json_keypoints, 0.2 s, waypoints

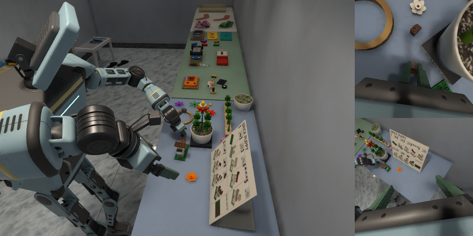R 530 -245 1317, 40 41 -82, 71 -70 0, 110. L 498 410 804, 31 27 -91, 65 -76 -1, 15. Base. Camera 645 -604 1753, -14 76 -63, 99 15 -3
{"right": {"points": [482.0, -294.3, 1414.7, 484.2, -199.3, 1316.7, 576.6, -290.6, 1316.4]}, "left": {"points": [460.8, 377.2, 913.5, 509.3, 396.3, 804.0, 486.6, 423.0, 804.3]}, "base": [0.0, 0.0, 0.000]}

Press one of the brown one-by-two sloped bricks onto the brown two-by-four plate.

{"right": {"points": [482.0, -294.2, 1414.6, 484.2, -199.3, 1316.6, 576.6, -290.6, 1316.3]}, "left": {"points": [460.8, 377.2, 913.8, 504.5, 402.0, 804.3, 491.5, 417.3, 804.5]}, "base": [0.1, 0.2, 0.000]}
